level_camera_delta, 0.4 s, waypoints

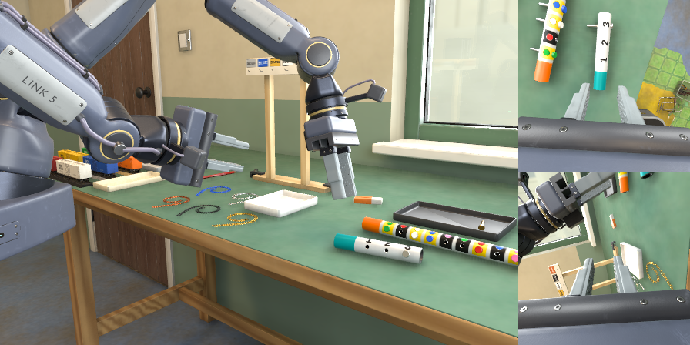R -39 128 731, 71 28 65, -26 96 -13, 26. L 137 192 737, 17 95 -27, -54 -15 -83, 37. Camera 292, -1 21 98, 100 2 0

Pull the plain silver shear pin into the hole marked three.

done
